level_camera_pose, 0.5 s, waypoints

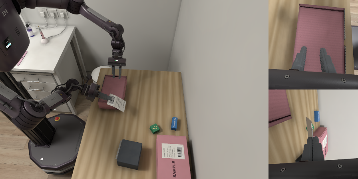R -142 845 609, 90 42 -12, 42 -91 -5, 0. L -112 877 806, -6 82 -58, -99 0 10, 28. Base. Camera 1014, 0 78 62, 100 0 0
R465711402590542488542409495000 L472719452494582442401500510028 B500500500

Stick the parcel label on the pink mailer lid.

R456714434591541491541409497000 L472719452494582443400500510028
